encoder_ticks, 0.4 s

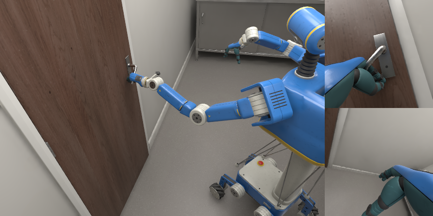R joints 59 51 -35 118 -128 100 -120, 559 -131 965, 0 0 -100, 100 0 0, 96, tips 15 -12 123, 21 106 124, 4 106 125. L joints 45 28 15 58 -7 -30 50, 833 489 929, 77 1 -64, -48 -66 -58, 0, tips 13 -42 122, 23 -48 125, 2 -48 126. Torso joints 497. Base. Camera -321 980 1760, 64 -39 -66, -57 -82 -7
2719,2629,1647,3387,590,3189,682,96,15,-12,123,21,106,124,4,106,125,2562,2361,2219,2706,1967,1711,2617,0,13,-42,122,23,-48,125,2,-48,126,497,0,0,2048

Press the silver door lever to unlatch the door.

2717,2631,1649,3385,591,3185,679,96,15,-12,123,21,106,124,4,106,125,2445,2361,2184,2924,2018,1605,2562,0,13,-42,122,24,-50,125,2,-47,126,496,0,0,2048
